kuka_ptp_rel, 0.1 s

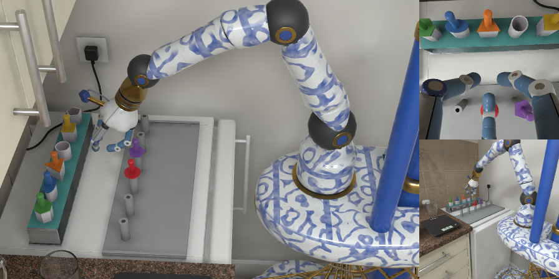R joints -21 19 -21 105 9 30 119, 605 27 1027, 47 -1 -88, -47 -85 -24, 26, tips 0 -21 146, 18 10 146, -18 10 147. Torso joints 523. Base. Camera 278 1157 2091, 4 -74 -68, -100 -6 0

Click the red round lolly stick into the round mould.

PTP_REL {A1 -1.73, A2 -2.47, A3 -0.97, A4 4.63, A5 -1.95, A6 -3.00, A7 1.58}
GRIP(26.5)
